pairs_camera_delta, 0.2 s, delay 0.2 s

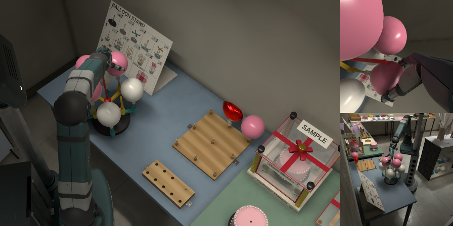R -228 -215 1692, 51 13 85, -60 -66 46, 93, tips 15 -7 124, 21 103 125, 4 100 125. Base. Camera 1597, 1 -58 -82

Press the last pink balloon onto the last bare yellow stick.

position x=+1 y=-12 z=-17 rotation rx=+0.0 ry=-0.1 rz=-0.1 grip=+3 thumb thumb_x=+0 thumb_y=-6 thumb_z=-1 index index_x=+0 index_y=+3 index_z=-1 middle middle_x=+0 middle_y=+6 middle_z=+0 | base forward=+0 left=+0 turn_left=+0.0
